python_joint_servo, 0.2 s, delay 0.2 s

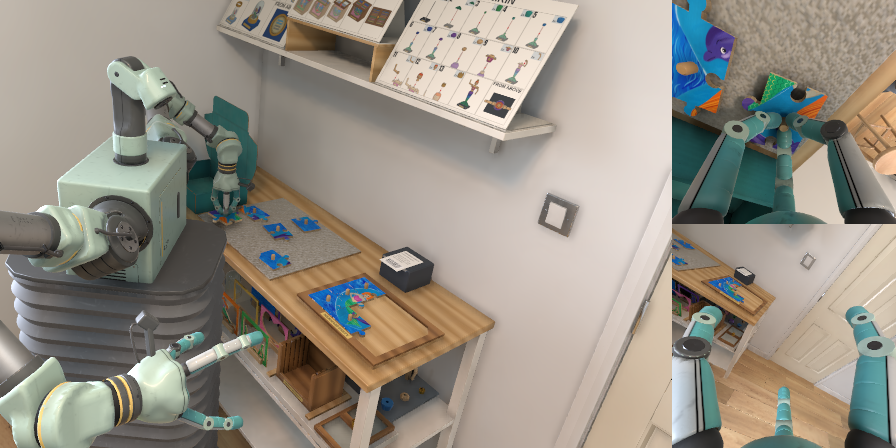R joints 29 129 -73 117 15 72 114, 303 -435 1145, 69 70 -19, 71 -70 2, 142, tips 0 -82 147, 71 41 147, -71 41 147. L joints 61 121 -99 109 -103 62 -109, 108 633 865, 0 0 -100, 21 -98 0, 7, tips 0 11 146, 10 -6 147, -11 -6 146. Torso joints 368. Base. Camera 401 -1065 1710, 5 89 -44, 99 1 12
right.servo_j([0.507, 2.248, -1.271, 2.035, 0.258, 1.259, 1.987])
right.gripper.move(0.142)
right.move_thumb(0.000, -0.082, 0.147)
right.move_index(0.071, 0.041, 0.147)
right.move_middle(-0.071, 0.041, 0.147)
left.servo_j([1.060, 2.106, -1.721, 1.895, -1.792, 1.085, -1.910])
left.gripper.move(0.007)
left.move_thumb(0.000, 0.011, 0.146)
left.move_index(0.010, -0.006, 0.147)
left.move_middle(-0.011, -0.006, 0.146)
torso.move(0.368)
base.move(0.000, 0.000, 0.000)

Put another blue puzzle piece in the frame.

right.servo_j([0.507, 2.246, -1.271, 2.035, 0.259, 1.257, 1.986])
left.servo_j([1.060, 2.040, -1.535, 2.080, -1.940, 1.286, -1.308])
left.gripper.move(0.000)
left.move_thumb(0.000, 0.003, 0.143)
left.move_index(-0.002, 0.001, 0.140)
left.move_middle(-0.001, -0.001, 0.141)
base.move(0.000, 0.000, -0.001)
